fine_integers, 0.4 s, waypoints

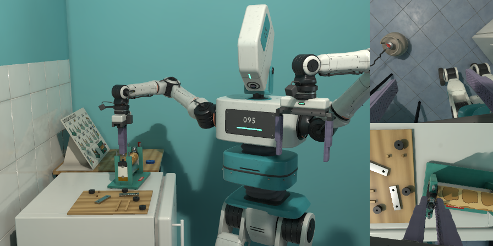R 228 -558 169, 0 0 -100, -92 -40 0, 16. L 353 263 299, 0 0 -100, 0 -100 0, 128. Base. Camera 1494 612 607, -82 -55 -18, -55 83 -1
22844,-55784,16942,-26238,17187,-19,1615,35337,26306,29886,31411,-23,15,12800,0,0,0

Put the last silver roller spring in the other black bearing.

22846,-55856,16647,-26244,17195,-36,37,35321,26329,29895,31411,-23,21,12800,-17,-4,0
